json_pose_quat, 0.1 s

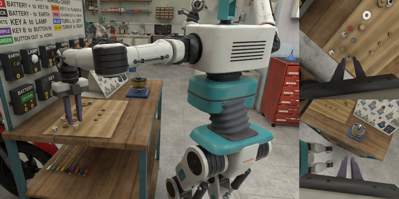R 422 -26 1089, 7 29 -96, 97 -23 0, 14. L 204 610 870, 0 0 -100, 37 -93 0, 30. Base. Camera -633 664 1264, 85 -40 -36, -42 -91 1
{"right": {"position": [0.422, -0.026, 1.089], "rotation": [0.090, -0.777, -0.612, -0.118], "gripper": 0.014}, "left": {"position": [0.204, 0.610, 0.870], "rotation": [0.000, -0.983, -0.186, 0.001], "gripper": 0.030}, "base": [0.000, 0.000, 0.000]}

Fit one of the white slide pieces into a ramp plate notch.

{"left": {"position": [0.204, 0.610, 0.868]}}
